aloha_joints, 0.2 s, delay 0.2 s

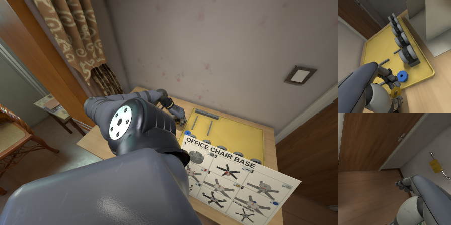R joints -3 124 18 122 101 -55 45, 462 -312 498, 0 0 -100, 100 0 0, 96, tips 15 -12 123, 21 106 124, 4 106 125, -13 107 122, -28 104 102. L joints -51 50 37 98 98 -54 -68, 277 516 96, 1 0 -100, -83 56 0, 19, tips 15 -30 124, 23 -63 125, 7 -66 124, -10 -42 57, -22 -42 51. Torso joints 826. Base. Head 72 48. Camera 75 75 736, 21 63 -74, 95 -32 0
[-0.890, 0.865, 0.644, 1.709, 1.703, -0.946, -1.180, 0.20, 0.015, -0.030, 0.124, 0.023, -0.063, 0.125, 0.007, -0.066, 0.124, -0.010, -0.042, 0.057, -0.022, -0.042, 0.051, -0.048, 2.162, 0.321, 2.121, 1.759, -0.965, 0.789, 1.00, 0.015, -0.012, 0.123, 0.021, 0.106, 0.124, 0.004, 0.106, 0.125, -0.013, 0.107, 0.122, -0.028, 0.104, 0.102, 0.826, 0.000, 0.000, 0.000, 1.250, 0.838]

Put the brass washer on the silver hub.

[-0.888, 0.693, 0.920, 1.520, 1.706, -1.222, -1.389, 0.04, 0.016, -0.039, 0.122, 0.023, -0.059, 0.124, 0.006, -0.061, 0.123, -0.010, -0.044, 0.056, -0.021, -0.041, 0.051, -0.047, 2.162, 0.322, 2.121, 1.760, -0.966, 0.790, 1.00, 0.015, -0.012, 0.123, 0.021, 0.106, 0.124, 0.004, 0.106, 0.125, -0.013, 0.107, 0.122, -0.028, 0.104, 0.102, 0.825, 0.000, 0.000, 0.000, 1.250, 0.838]
